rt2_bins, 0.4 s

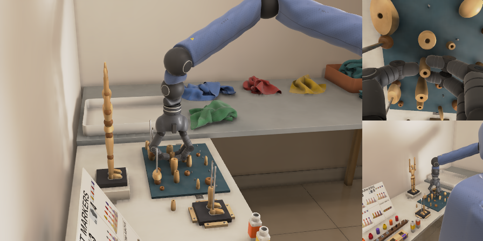R 822 -180 33, 1 0 -100, -90 -44 -1, 8, tips 0 -17 157, 15 14 159, -15 14 159. Camera 471 1027 709, 23 -89 -39, -97 -26 2

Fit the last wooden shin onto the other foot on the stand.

0 128 128 131 128 128 128 255 128 129 128 128 126 128 128 126 128
